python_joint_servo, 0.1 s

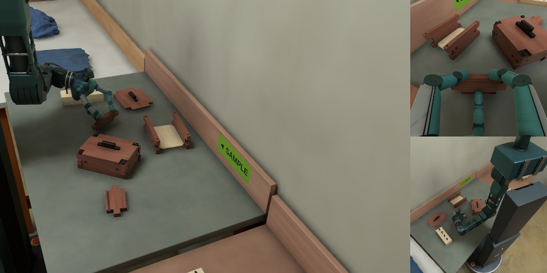R joints -97 -2 82 -79 -96 -121, 254 205 66, 66 -45 -60, -74 -50 -44, 48, tips 0 -31 152, 26 15 151, -32 18 153. Torso joints 811. Base. Camera 513 -1072 860, 7 82 -56, 100 -4 7
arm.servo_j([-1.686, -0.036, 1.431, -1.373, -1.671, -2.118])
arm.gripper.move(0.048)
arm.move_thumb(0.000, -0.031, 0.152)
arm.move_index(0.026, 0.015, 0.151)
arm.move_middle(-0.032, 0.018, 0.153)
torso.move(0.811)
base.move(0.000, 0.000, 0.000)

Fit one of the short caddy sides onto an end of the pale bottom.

arm.servo_j([-1.724, 0.004, 1.291, -1.435, -1.701, -2.138])
arm.gripper.move(0.034)
arm.move_thumb(0.000, -0.028, 0.151)
arm.move_index(0.021, 0.013, 0.150)
arm.move_middle(-0.021, 0.012, 0.150)
